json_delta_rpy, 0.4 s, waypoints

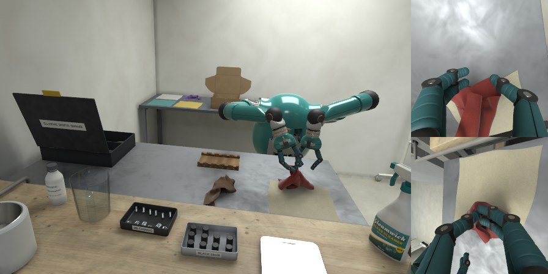R 655 -30 118, 27 44 -86, 14 -90 -42, 0, tips 0 -8 145, 12 5 147, -12 6 145. L 522 52 74, 0 0 -100, 48 88 0, 37, tips 0 27 145, 12 -26 146, -12 -26 147. Base. Camera 1698 -242 621, -92 -15 -36, -17 98 3

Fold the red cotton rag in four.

{"right": {"position": {"x": -1.2, "y": -1.3, "z": -0.7}, "rotation": {"roll": 1.5, "pitch": 0.1, "yaw": 0.5}, "thumb": {"thumb_x": 0.0, "thumb_y": 5.1, "thumb_z": -2.8}, "index": {"index_x": 0.0, "index_y": -5.4, "index_z": -2.3}, "middle": {"middle_x": 0.0, "middle_y": -2.1, "middle_z": -0.7}}, "left": {"position": {"x": 10.2, "y": -3.9, "z": -8.8}, "rotation": {"roll": -5.8, "pitch": -2.8, "yaw": -6.3}, "thumb": {"thumb_x": 0.0, "thumb_y": 0.1, "thumb_z": 0.0}, "index": {"index_x": 0.0, "index_y": -0.2, "index_z": -0.3}, "middle": {"middle_x": 0.0, "middle_y": -0.4, "middle_z": -0.3}}, "base": {"forward": 0.0, "left": -0.2, "turn_left": 0.0}}
